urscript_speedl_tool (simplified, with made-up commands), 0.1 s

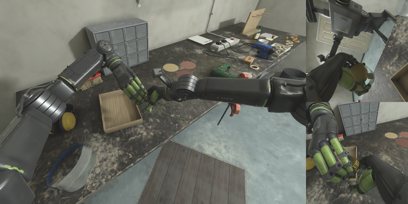R -35 412 403, -63 77 -14, -7 13 99, 67, tips 15 5 124, 21 87 126, 4 87 125, -12 90 121, -28 88 109. L -64 370 407, 58 81 -5, -26 24 94, 62, tips 16 -10 125, 21 -86 125, 4 -88 125, -13 -81 122, -28 -93 108. Camera 561, 0 70 71, 100 0 0

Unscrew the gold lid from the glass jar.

right: speedl(in_tool([0.000, 0.000, 0.000, 0.00, 0.00, 0.00]), a=5)
right: rq_move(117)
right: set_thumb([0.000, 0.000, 0.000])
right: set_index([0.000, 0.000, 0.000])
right: set_middle([0.000, 0.000, 0.000])
right: set_ring([0.000, 0.000, 0.000])
right: set_little([0.000, 0.000, 0.000])
left: speedl(in_tool([0.000, 0.000, 0.000, 0.00, 0.00, 0.00]), a=5)
left: rq_move(70)
left: set_thumb([-0.001, 0.021, 0.001])
left: set_index([0.002, -0.026, 0.000])
left: set_middle([0.000, -0.025, 0.001])
left: set_ring([0.000, -0.024, 0.000])
left: set_little([-0.001, -0.019, -0.002])
